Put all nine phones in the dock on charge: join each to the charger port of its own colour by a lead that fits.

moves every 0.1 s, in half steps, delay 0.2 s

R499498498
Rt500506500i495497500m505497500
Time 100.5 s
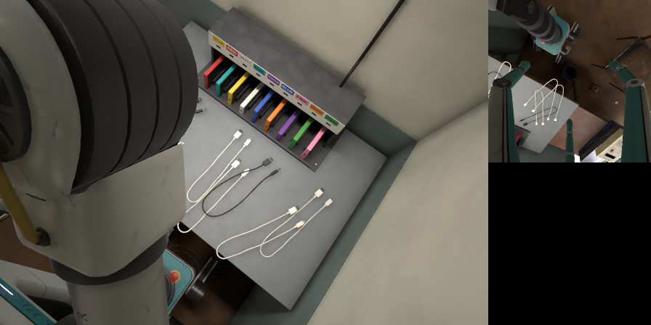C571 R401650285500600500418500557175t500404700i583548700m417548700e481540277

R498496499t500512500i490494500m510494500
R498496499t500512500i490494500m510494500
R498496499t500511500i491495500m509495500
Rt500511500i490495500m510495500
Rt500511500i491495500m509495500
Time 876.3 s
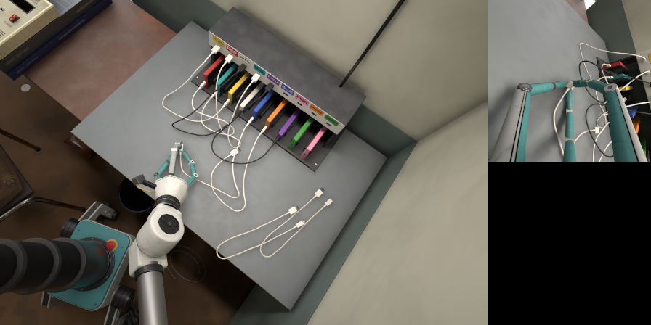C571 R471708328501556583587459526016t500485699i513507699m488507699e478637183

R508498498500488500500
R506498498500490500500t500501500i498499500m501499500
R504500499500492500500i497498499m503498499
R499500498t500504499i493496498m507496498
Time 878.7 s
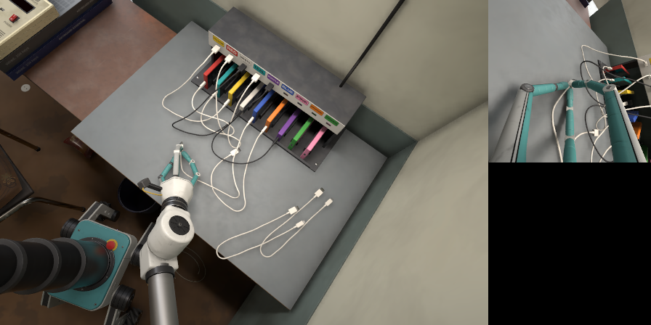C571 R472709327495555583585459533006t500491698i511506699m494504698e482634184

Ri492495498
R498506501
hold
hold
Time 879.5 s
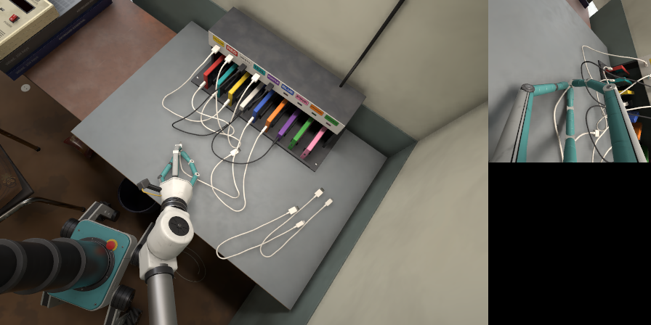C571 R472709327495555583585459533007t500491698i512505699m495505698e482634184

hold
R508502500498504499500
R508502500498506499500
R508502500498508501500
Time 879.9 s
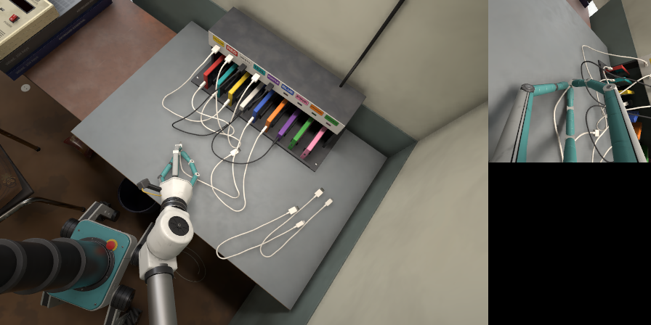C571 R472709327495555583585459532007t500491698i512505699m495504698e482634184

R506502500
R504500501500506500500
R504500501499506498500
hold
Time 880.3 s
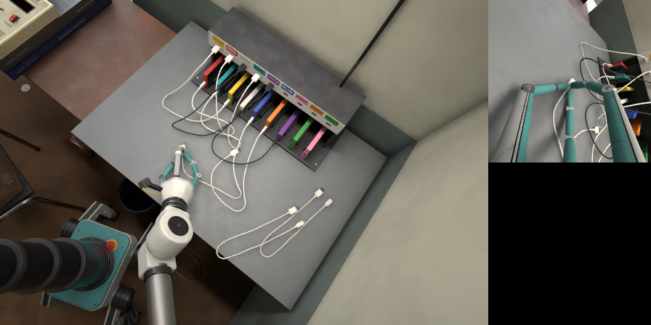C571 R473709327498556583586459530004t500491698i507504698m493504699e480635183

hold
R500500500500502500500
hold
hold
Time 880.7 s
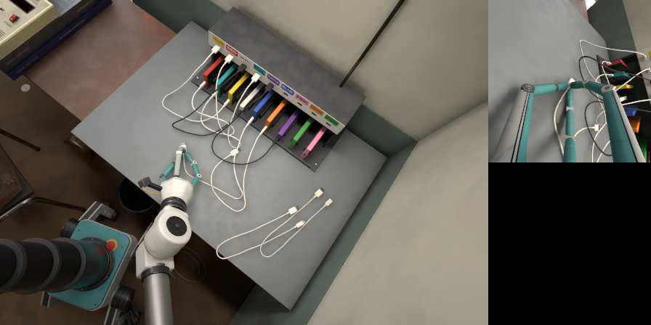C571 R474709327500556583587459528003t500491698i507503698m493504699e479636183

hold
hold
R500498500t500504499i494497498m507496497
R500494500i493497498m507495497
R498492501
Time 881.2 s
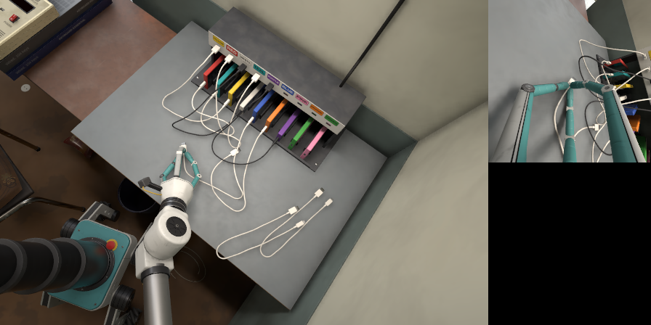C571 R474709327500556583587459527003t500491698i507503698m493504699e479636183

R498488501t500502500i496499499m505496498
R498486501
R498484501i497499499
R498482501t500503499
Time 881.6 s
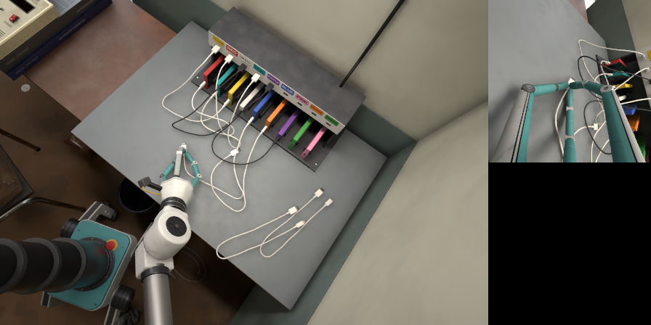C571 R474708326500556583587459527002t500491699i505502698m493505699e479636183

R499480502
R497478503
R496478501
R498484501
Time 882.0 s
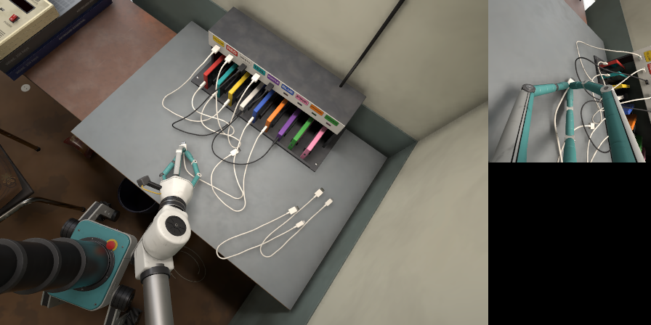C571 R474705327500556583587459527002t500492699i505502698m493505699e481634182

hold
R498494501
hold
hold
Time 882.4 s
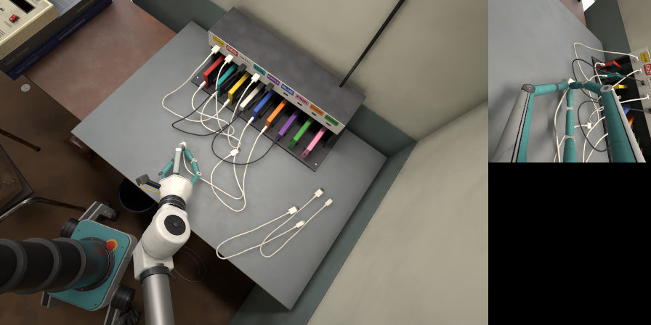C571 R474703327500556583587459527002t500492699i505502698m493505699e482632182

hold
R500482500501504502500e505490494
R501468498501508504500e502488491
R501468498e501488489
R499480498502506501500e498494492
R500490500e497498497
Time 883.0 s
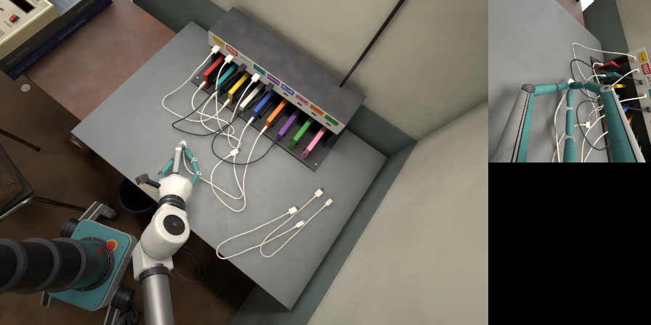C571 R475701327501556583588459526002t500492699i505502698m493505699e482631182

Re499498498
hold
hold
hold
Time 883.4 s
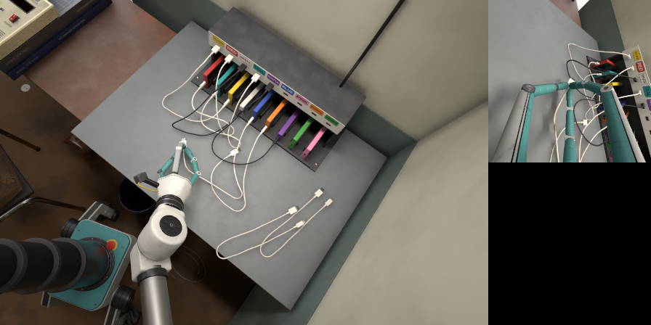C571 R475699326503555584589460523002t500492699i505502698m493505699e482631181

hold
R504484501501504502500
R512468499501510504500
R516456499503512503500
R522450498504516505500
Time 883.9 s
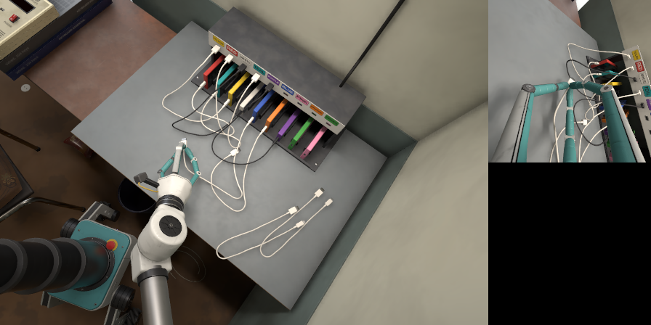C571 R475699326503555584589460523002t500492699i505502698m493505699e482631181

R535442498506520507500
R552434499507524508500
R568434503507528508500
R579436506507530508500
